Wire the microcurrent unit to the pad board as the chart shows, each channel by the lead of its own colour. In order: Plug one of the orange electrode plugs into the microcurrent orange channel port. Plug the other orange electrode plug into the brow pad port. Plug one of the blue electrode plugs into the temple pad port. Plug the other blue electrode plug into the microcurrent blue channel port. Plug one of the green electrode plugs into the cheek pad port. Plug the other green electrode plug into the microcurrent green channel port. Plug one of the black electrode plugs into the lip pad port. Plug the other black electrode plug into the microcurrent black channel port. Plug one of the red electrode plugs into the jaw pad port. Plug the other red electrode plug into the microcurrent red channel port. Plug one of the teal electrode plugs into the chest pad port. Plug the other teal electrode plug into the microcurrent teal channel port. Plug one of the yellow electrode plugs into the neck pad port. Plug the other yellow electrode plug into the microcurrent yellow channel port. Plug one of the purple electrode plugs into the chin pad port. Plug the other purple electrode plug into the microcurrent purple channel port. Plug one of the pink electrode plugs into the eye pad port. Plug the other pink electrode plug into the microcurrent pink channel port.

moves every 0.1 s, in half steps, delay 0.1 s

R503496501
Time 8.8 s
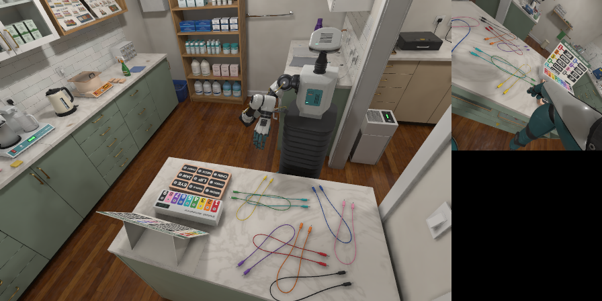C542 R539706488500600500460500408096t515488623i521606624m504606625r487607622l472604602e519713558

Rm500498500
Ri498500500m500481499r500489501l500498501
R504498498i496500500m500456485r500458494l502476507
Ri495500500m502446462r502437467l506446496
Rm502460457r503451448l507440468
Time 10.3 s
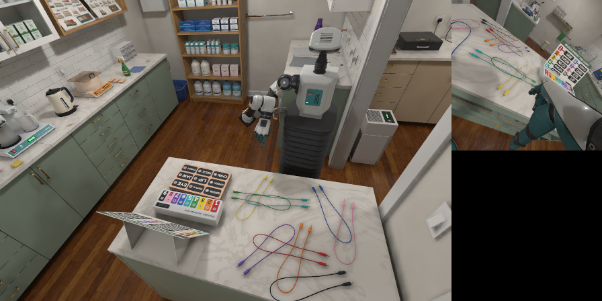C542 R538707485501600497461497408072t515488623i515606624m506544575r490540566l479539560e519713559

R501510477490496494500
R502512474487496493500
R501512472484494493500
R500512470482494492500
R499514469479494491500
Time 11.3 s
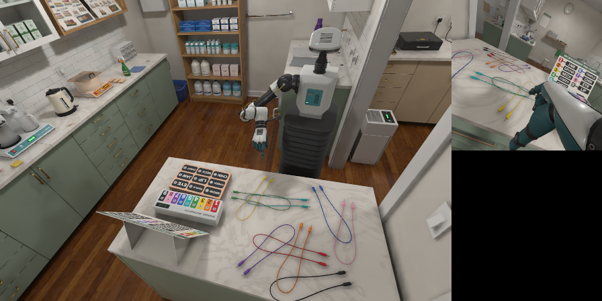C542 R537714471516594469466476409072t515488623i515606624m506544575r490540566l479539560e519714575

R486512475472500490500
R484512479469502490500
R480510484469502490500
R475508488469504490500
R474506494470506491500
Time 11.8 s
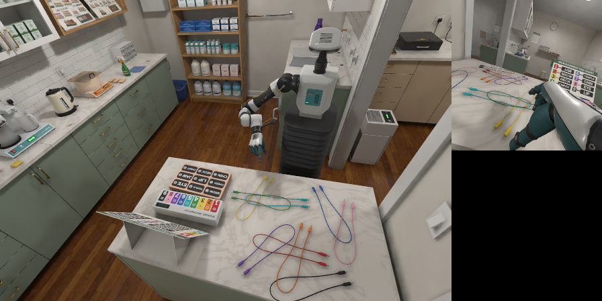C542 R532717466523582448463458417072t515488623i515606624m506544575r490540566l479539560e519712585

R471504498469506494500
R468504504469508494500
R465502508470508496500
R466500512470508496500
R465500515471510498500
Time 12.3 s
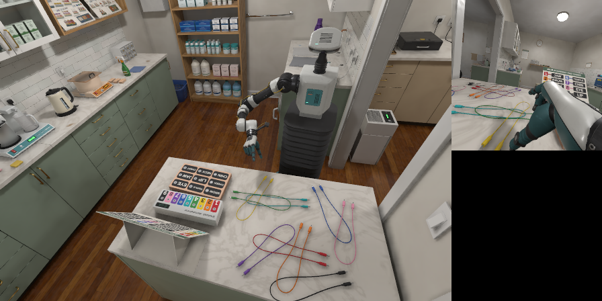C542 R524718466524566429456442432072t515488623i515606624m506544575r490540566l479539560e519708595

R467498518474510498500
R469496522475510500500
R470494524477510499500
R471496525478510501500
R473496526480508502500
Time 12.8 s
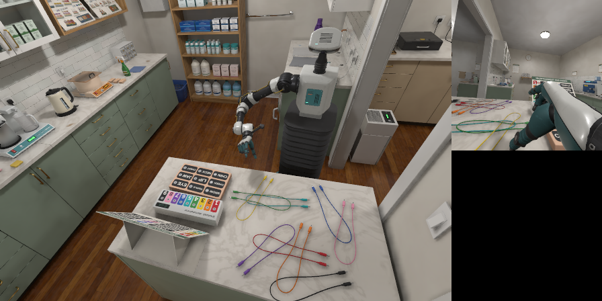C542 R515717470518550415450430449072t515488623i515606624m506544575r490540566l479539560e519705601

R477494524483508502500
R480494522485506502500
R483494519487506501500
R486496517488504502500
R489496513492504502500
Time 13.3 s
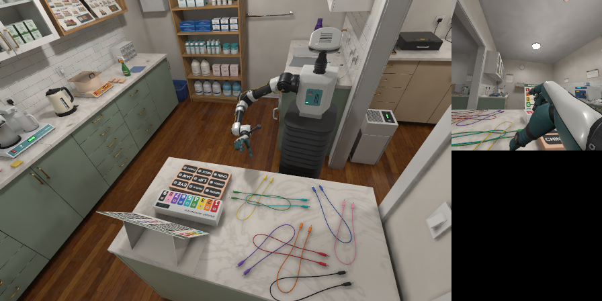C542 R510716476513538408449423461072t515488623i515606624m506544575r490540566l479539560e519701605

R494496510494504501500
R498496505
R501496502
hold
hold
hold
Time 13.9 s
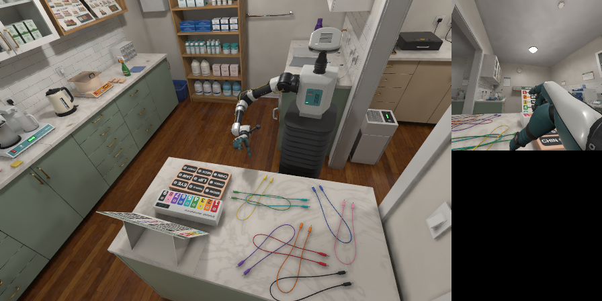C542 R509715477511536407448423463072t515488623i515606624m506544575r490540566l479539560e519701605

hold
hold
R504494498
R505494497
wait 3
R495496498497502495500t500505501i500495501
R487492498494504485500t500512502i500489502
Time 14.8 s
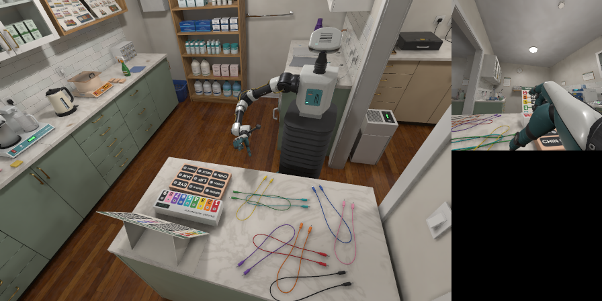C542 R509715477511536407448423464070t515489623i515604624m506544575r490540566l479539560e519701605

R479488495488506475500t500514501i500487501
R472484495484508468500t500511498i500487494
R468484495482510464500t500510492i500489489
R469484497481512462500t500512484i500488483
R469484497481512462500t501510485i501490488
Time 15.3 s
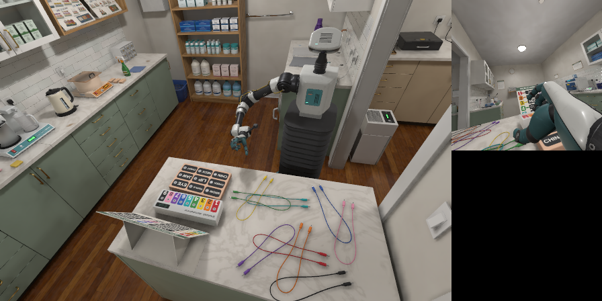C542 R503712476513523404430434475040t515508620i515583617m506544575r490540566l479539560e522707604

R467486498480510463500t501511490i501490494
R467486498478510464500t501511496i501490499
R467486498478510464500t501510498i502488500
R468486500479510466500t501509499i501495500
R468486500477508467500i501495500
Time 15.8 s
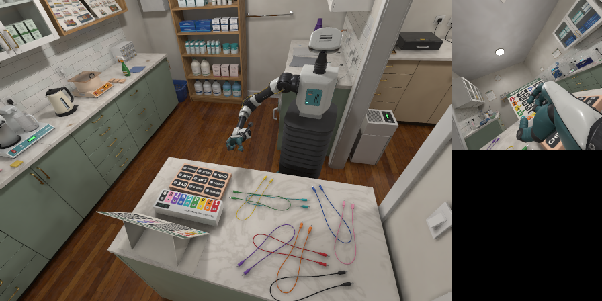C542 R494708475509503400411456491014t517525606i518566608m506544575r490540566l479539560e527714600

R469488501476508465500t500504500i500497500
R468488500476510465500t499497500i500496499m500500499
R469490501474510466500t501505497i502488495m500500497r500500497l500500498
R469490501474510466500t500502500i500499500m500499500r500500499l501500500
R469492501473508467500t500503501m500500501r500500501
